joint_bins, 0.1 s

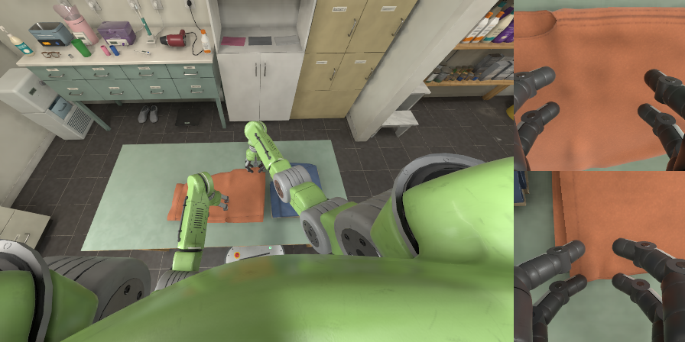R joints -11 16 31 35 42 -113 -32, 518 -93 60, -19 4 -98, 19 98 1, 23, tips 18 -20 146, 18 20 147, -18 20 147, -18 -20 146. L joints -13 -31 40 87 140 118 49, 358 136 72, 0 1 -100, 25 97 1, 78, tips 18 47 146, 18 -47 146, -18 -47 146, -18 47 147. Torso joints 847. Base. Head -12 63. Camera 95 -12 874, 44 -9 -89, -20 -98 0

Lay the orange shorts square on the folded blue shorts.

128 129 128 128 128 128 128 47 128 128 128 128 128 128 128 128 128 128 128 128 126 128 128 128 128 128 130 158 128 128 128 128 128 128 128 128 128 128 128 128 128 128 128 128 128 128
